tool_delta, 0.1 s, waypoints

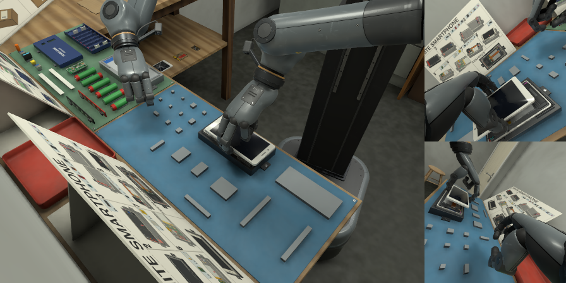R -164 534 608, 10 94 -32, 25 -34 -91, 6, tips 17 31 107, 25 62 109, 6 44 75, -13 40 67. L 57 546 512, -1 100 -2, 69 2 72, 69, tips 16 -3 124, 27 -88 125, 6 -88 124, -13 -42 57. Camera 604, 0 74 67, 100 1 0

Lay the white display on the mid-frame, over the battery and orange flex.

R500501499500500500499t500501500i500500500m500500500r500500499 L515510508501501499486t501490501i500504500m500505500r500500500
